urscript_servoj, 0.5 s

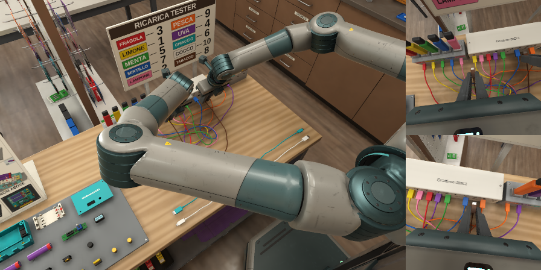R joints 86 -4 -109 65 -109 64 -103, 745 111 51, 39 1 -92, 2 -100 0, 15. L joints 96 48 -114 102 -113 58 -116, 702 310 99, 40 1 -92, 2 -100 -1, 11. Torso joints 800. Base. Camera 83 579 876, 49 -34 -80, -56 -83 1
servoj([1.5094, -0.0696, -1.9093, 1.1354, -1.9004, 1.1174, -1.7992]) # right
rq_move(226) # right
servoj([1.6747, 0.8405, -1.9871, 1.7827, -1.9739, 1.0174, -2.0162]) # left
rq_move(233) # left
set_torso([0.800])
set_base([0.000, 0.000, 0.0000])

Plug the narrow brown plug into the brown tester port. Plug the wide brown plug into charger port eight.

servoj([1.4958, -0.0976, -1.8970, 1.0284, -1.8721, 1.1035, -1.8834]) # right
rq_move(255) # right
servoj([1.6743, 0.8401, -1.9871, 1.7808, -1.9729, 1.0167, -2.0175]) # left
rq_move(255) # left
set_base([0.000, 0.000, -0.0004])
